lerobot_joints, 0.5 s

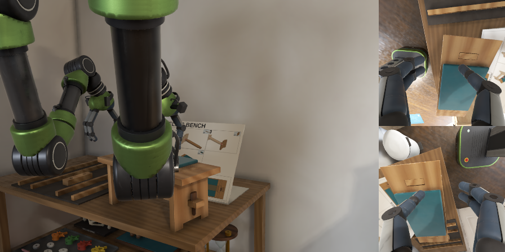R joints -51 21 110 -31 -101 -143, 442 131 992, 1 0 -100, -100 1 -1, 66, tips 0 -42 145, 12 40 146, -12 40 146. L joints 38 11 126 24 -102 154, 444 452 995, 1 0 -100, 100 0 1, 65, tips 0 42 146, 12 -41 146, -12 -41 146. Torso joints 616. Base. Camera -143 -513 1169, 72 68 -14, 69 -73 -2
{"right_j1.pos": -50.6, "right_j2.pos": 20.8, "right_j3.pos": 109.9, "right_j4.pos": -30.9, "right_j5.pos": -100.6, "right_j6.pos": -142.8, "right_grip.pos": 52, "right_thumb_x.pos": 0.0, "right_thumb_y.pos": -42.4, "right_thumb_z.pos": 145.5, "right_index_x.pos": 11.5, "right_index_y.pos": 40.3, "right_index_z.pos": 146.4, "right_middle_x.pos": -11.5, "right_middle_y.pos": 40.5, "right_middle_z.pos": 146.3, "left_j1.pos": 38.4, "left_j2.pos": 10.6, "left_j3.pos": 125.8, "left_j4.pos": 24.4, "left_j5.pos": -101.6, "left_j6.pos": 153.8, "left_grip.pos": 52, "left_thumb_x.pos": 0.0, "left_thumb_y.pos": 41.7, "left_thumb_z.pos": 145.7, "left_index_x.pos": 11.5, "left_index_y.pos": -40.6, "left_index_z.pos": 146.4, "left_middle_x.pos": -11.5, "left_middle_y.pos": -40.6, "left_middle_z.pos": 146.4, "t1.pos": 616.2, "forward.pos": 0.0, "left.pos": 0.0, "turn_left.pos": 0.0}

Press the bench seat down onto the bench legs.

{"right_j1.pos": -51.7, "right_j2.pos": 22.0, "right_j3.pos": 112.3, "right_j4.pos": -31.8, "right_j5.pos": -104.4, "right_j6.pos": -144.0, "right_grip.pos": 53, "right_thumb_x.pos": 0.0, "right_thumb_y.pos": -42.6, "right_thumb_z.pos": 145.5, "right_index_x.pos": 11.5, "right_index_y.pos": 40.7, "right_index_z.pos": 146.4, "right_middle_x.pos": -11.5, "right_middle_y.pos": 40.8, "right_middle_z.pos": 146.3, "left_j1.pos": 39.5, "left_j2.pos": 12.1, "left_j3.pos": 128.4, "left_j4.pos": 25.4, "left_j5.pos": -105.9, "left_j6.pos": 154.9, "left_grip.pos": 52, "left_thumb_x.pos": 0.0, "left_thumb_y.pos": 41.6, "left_thumb_z.pos": 145.8, "left_index_x.pos": 11.5, "left_index_y.pos": -41.0, "left_index_z.pos": 146.4, "left_middle_x.pos": -11.5, "left_middle_y.pos": -40.9, "left_middle_z.pos": 146.4, "t1.pos": 616.1, "forward.pos": 0.0, "left.pos": 0.1, "turn_left.pos": 0.0}
